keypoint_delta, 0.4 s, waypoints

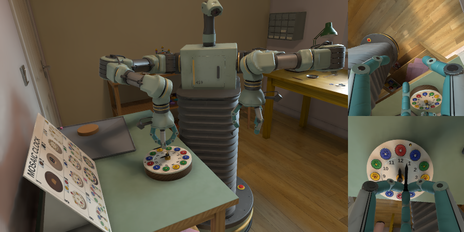R -68 481 843, -1 100 1, 0 -1 100, 10, tips 0 -14 132, 11 6 132, -11 6 132. L 268 421 860, 0 100 0, 24 0 -97, 80, tips 0 48 147, 42 -24 147, -41 -24 146. Base. Camera 1368, -2 39 92, 100 6 0

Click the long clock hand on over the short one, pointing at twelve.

R509508488500499507502500488t500506496i492495494m507496495 L500500500501499496498500505t500500500i500500500m500501500 B500500500
